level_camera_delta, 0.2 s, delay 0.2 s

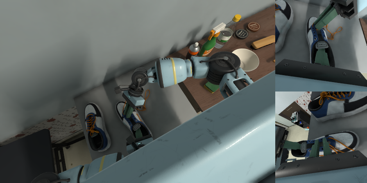R -124 642 112, -38 65 -66, -60 37 71, 13. L -70 650 31, -20 73 66, 95 -2 31, 0. Base. Camera 744, -11 94 33, 99 11 0

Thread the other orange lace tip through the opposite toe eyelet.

R500502501500500500500 L500500500 B500500500
